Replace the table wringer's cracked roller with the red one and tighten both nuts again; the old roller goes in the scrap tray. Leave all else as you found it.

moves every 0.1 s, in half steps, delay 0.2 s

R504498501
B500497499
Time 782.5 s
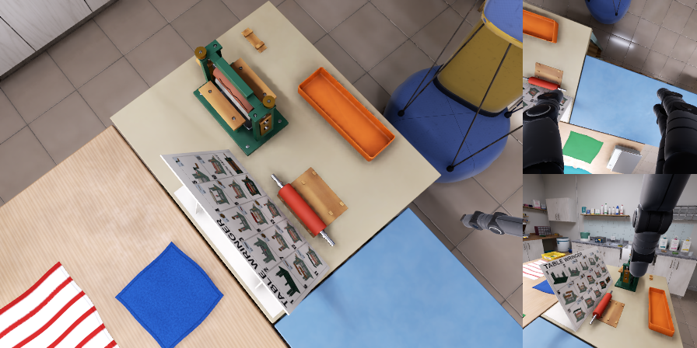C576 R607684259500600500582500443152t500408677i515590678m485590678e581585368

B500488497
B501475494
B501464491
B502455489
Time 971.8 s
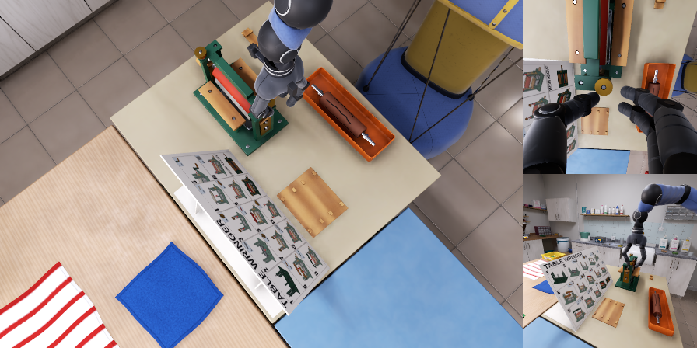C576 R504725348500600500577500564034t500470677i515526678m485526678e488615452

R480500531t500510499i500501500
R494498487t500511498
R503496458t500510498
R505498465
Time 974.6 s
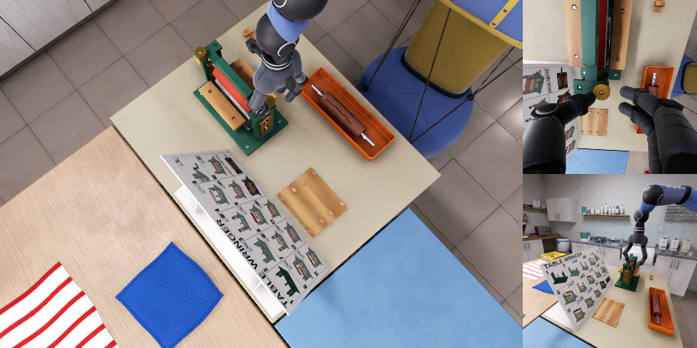C576 R502725350500600499576501565041t500463678i515526678m485527678e487615455

R448496477t500511498e503504474
R471498450t500503499
R512498447t500499500
R535498448t500497500m500490499
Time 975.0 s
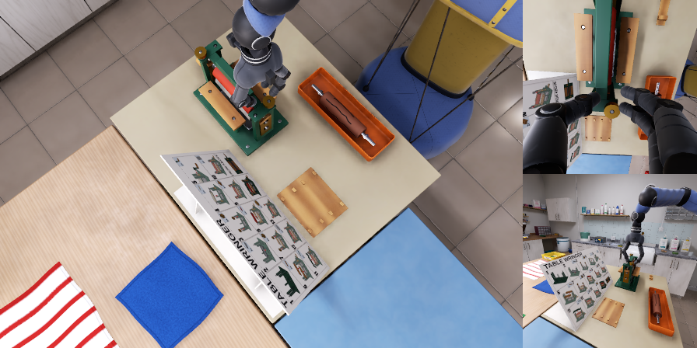C576 R492725352501600500577499564033t500474676i515527678m485532679e486616459

R542498457m500486498
R551498490i500492498m500489498
R558498529i500487497m500498499e494498524
R528496548i500492498m500502500
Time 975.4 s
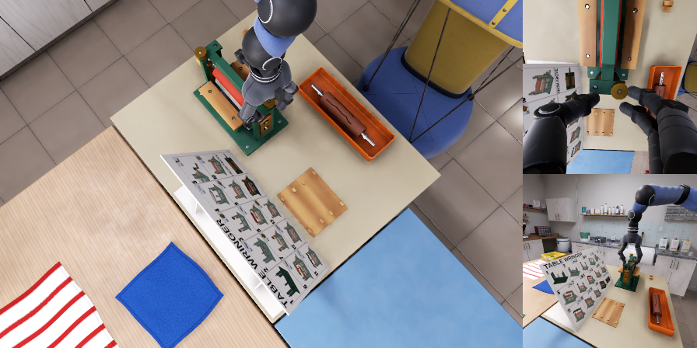C576 R499725343501600500577499564038t500471676i515536680m485527678e488615449

R490494544i500498500m500503501
R469498544t500501500i500501501
R470500548t500507499
R460500520t500511498
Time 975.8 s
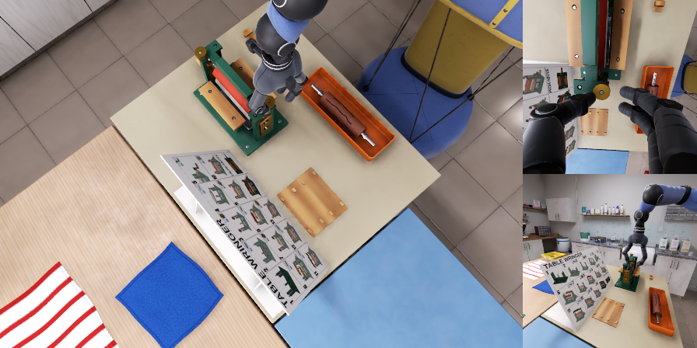C576 R502725350500600499576501565040t500463678i515526678m485527678e487615455

R448498477t500511498e503504474
R473498449t500503500
R512498447t500499501
R535498448t500497501m500490498
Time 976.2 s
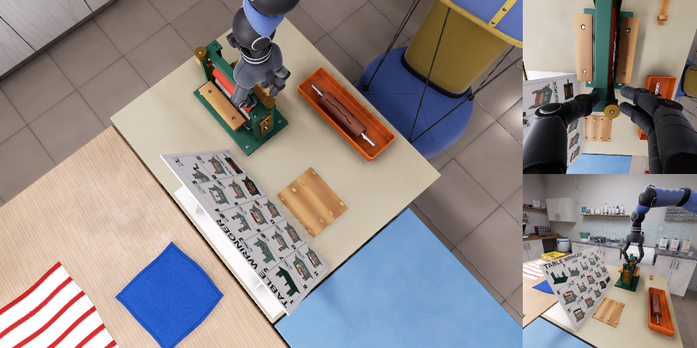C576 R493725353501600499577500564032t500473676i515527678m485528678e486616459

R538500458t500498500m500486497
R527500492m500489498
R512502534i500487497m500498500
R502500543i500487497m500502501
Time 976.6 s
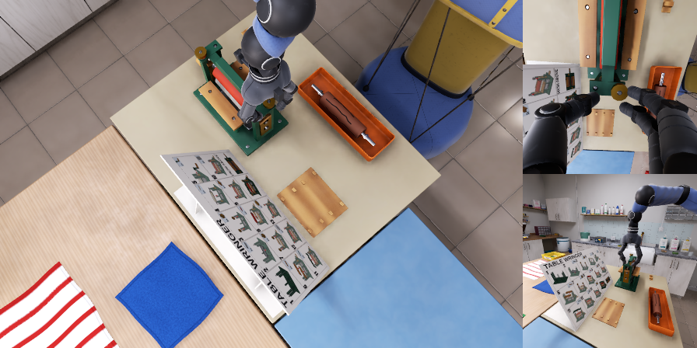C576 R498725343501600500577499564038t500471677i515538680m485527678e488616449

hold
Ri500499500m500502500
Ri500503501
Rt500503500i500499501m500496500
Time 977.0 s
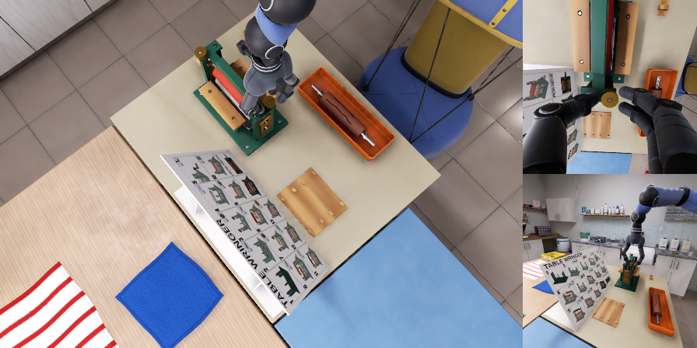C576 R498726349500600499577500564032t500471677i515524677m485527678e486617455

Rt500505500i500496500m500495500
Rt500505500i500495500m500495500
Rt500505500i500495500m500495500
Rt500499500i500496500m500495500
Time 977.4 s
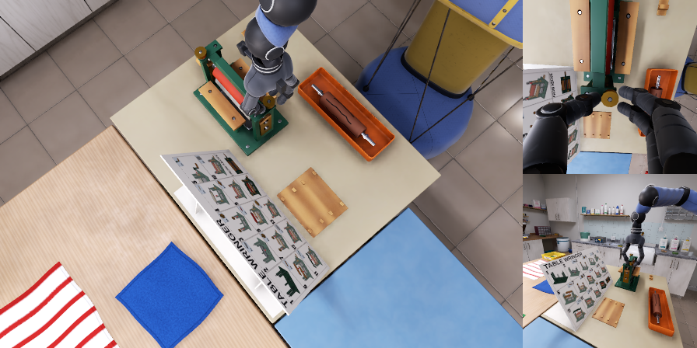C576 R499726349500600500577500564026t500474677i515523678m485523678e486617455

Rt500499500i500495500m500495500
Ri500499500m500495500
Rt500505499i500498499m500498499
Rt500515494i500491496m500491496
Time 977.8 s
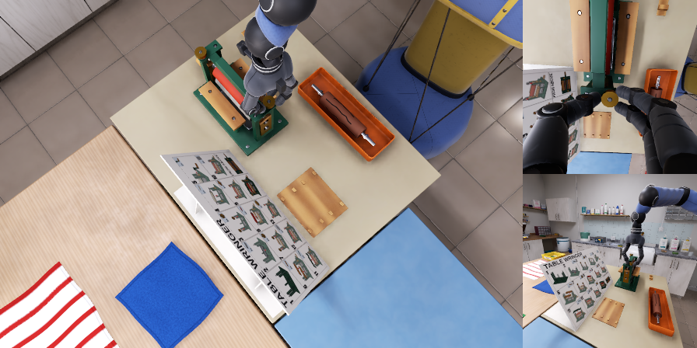C576 R499726349500600500577500564022t500474677i515519678m485519678e486617455

Rt500521492i500486494m500486494
R502498501501504502500
R504496501501524502500t500518493e499500498
R504496501500548500500t500519493i500486495m500486495e505492496
R502496501500562500500t500522491i500484494m500484494e510482497
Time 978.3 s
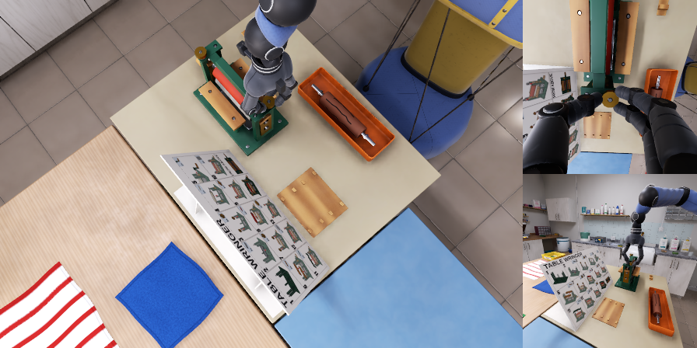C576 R498726349500600500577500563018t500477676i515518677m485517678e486617455

R503496503500566500500t500524490i500482493m500483493
R505496503500568500500t500525488i500481492m500482492
R505496503500566500500t500525489e493514498
R502498501500498500500
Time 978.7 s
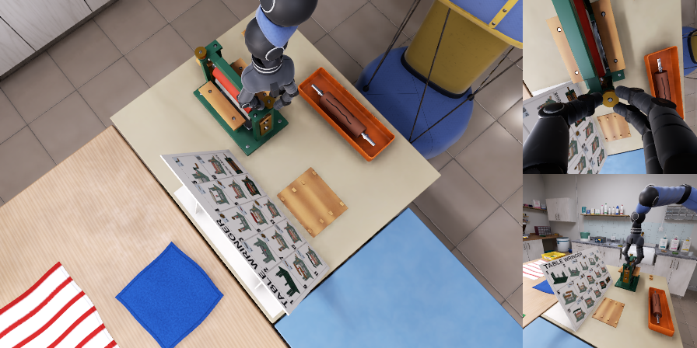C576 R498726349500600500594500534017t500477676i515517677m485516677e488614454

hold
hold
hold
hold
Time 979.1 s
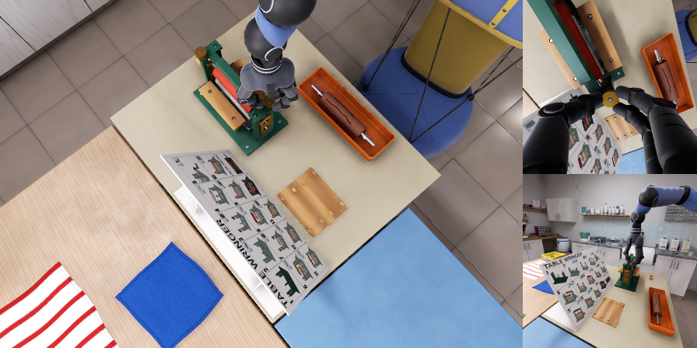C576 R498726348500600500598500518016t500478676i515518677m485516677e487615454

R502498501
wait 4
Rt500513495i500490496m500491497
Rt500499500i500499500m500499500
Rt500499500i500501500m500501500
Rt500498500i500502500m500502500
R502498501t500497500i500503500m500504500
Rt500492500i500510500m500511500
Rt500487500i500517500m500519500
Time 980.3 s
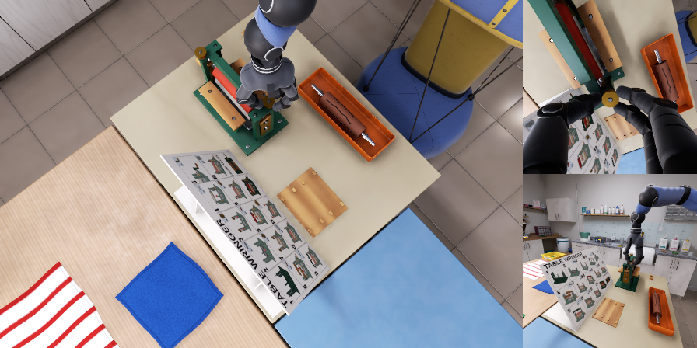C576 R498726348500600500599500517020t500476676i515520678m485517677e487615454

Rt500491500i500513500m500517500
Rm500509500
Rm500502500
R504488499
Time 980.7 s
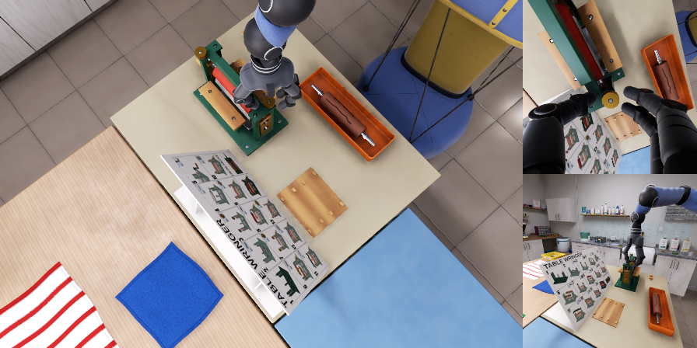C576 R498726349500600500598500517048t500464676i515534678m485534678e487615455

R504474501
R505452503
R505426505501500502500e527450509
R510408512e542426517
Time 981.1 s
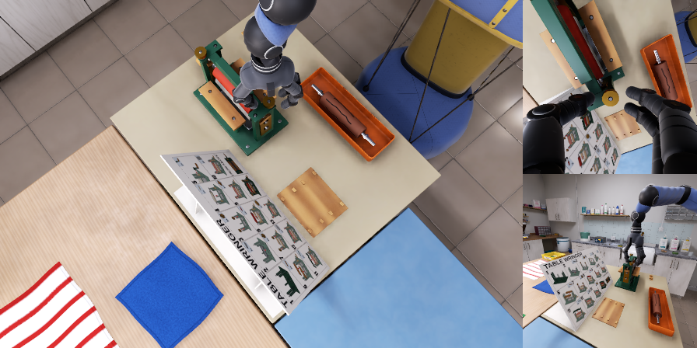C576 R498725349500600500598500517050t500463676i515536678m485537678e487614455

R522398525e538434531
R530402539e525454543
R534412548e518464549
R533432545e521466544
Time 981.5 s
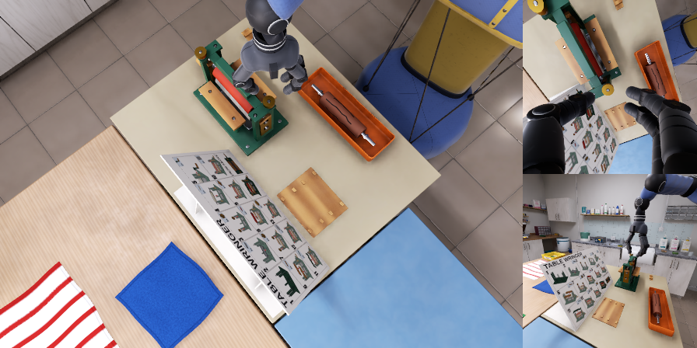C576 R500707351499600500598501518050t500463676i515536678m485536678e494601460

R526454532e527462530
R517474516e525468514
R510486506e511484503
hold
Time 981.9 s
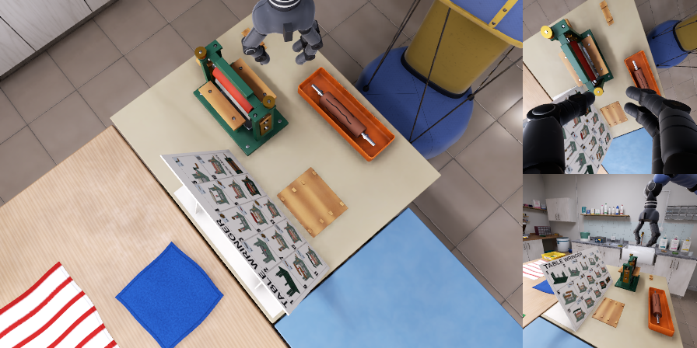C576 R506693360499600499598501518050t500463676i515536678m485536678e500593469

hold
hold
hold
hold
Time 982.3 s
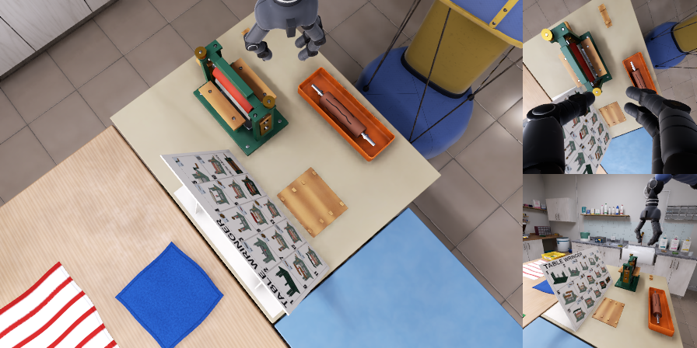C576 R507691361500600500598500518050t500463676i515536678m485536678e501590470

hold
R504498501
hold
hold
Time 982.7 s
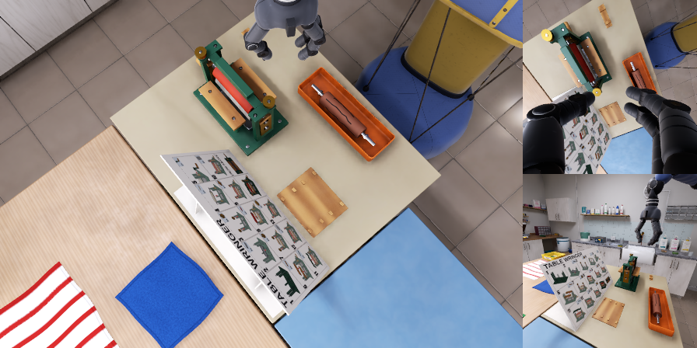C576 R507691361500600500598500518050t500463676i515536678m485536678e501590470

R504496501
hold
hold
hold
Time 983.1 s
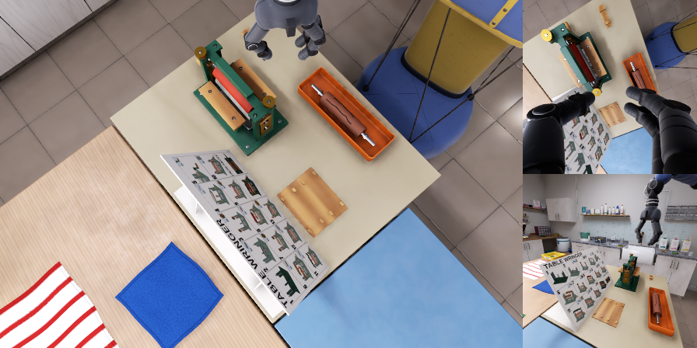C576 R507691361500600500598500518050t500463676i515536678m485536678e501591470

hold
hold
hold
hold
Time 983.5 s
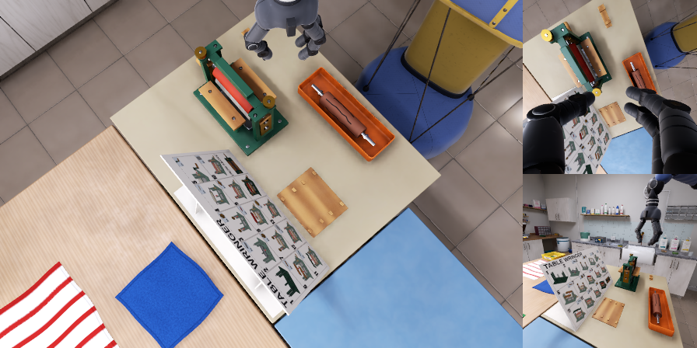C576 R507691361500600500598500518050t500463676i515536678m485536678e501590470

done
